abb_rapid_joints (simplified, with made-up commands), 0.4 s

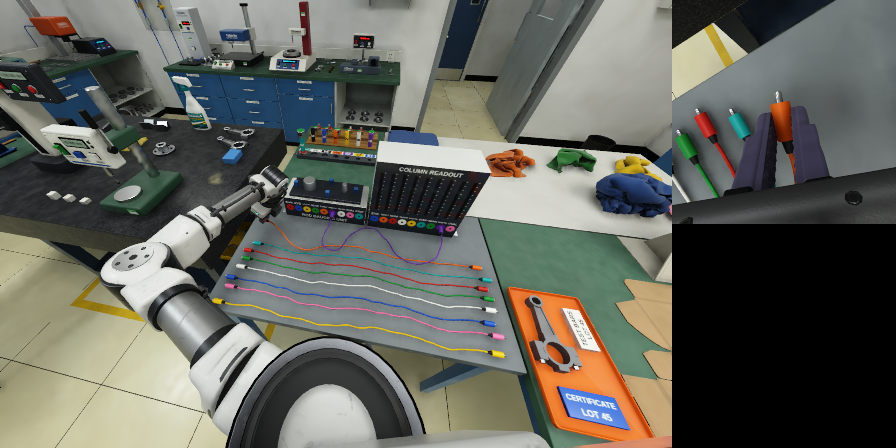R joints -59 87 98 90 -62 -83 -93, 827 208 91, 23 36 -90, 84 -55 -1, 13. Torso joints 688. Base. Camera 249 -6 678, 67 -5 -74, -8 -100 0
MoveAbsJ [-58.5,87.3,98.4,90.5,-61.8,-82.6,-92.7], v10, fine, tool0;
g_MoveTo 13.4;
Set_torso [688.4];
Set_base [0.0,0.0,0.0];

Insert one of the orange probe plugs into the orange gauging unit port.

MoveAbsJ [-59.2,89.1,98.4,98.9,-62.6,-78.0,-83.1], v150, fine, tool0;
g_MoveTo 0.4;
Set_torso [681.7];
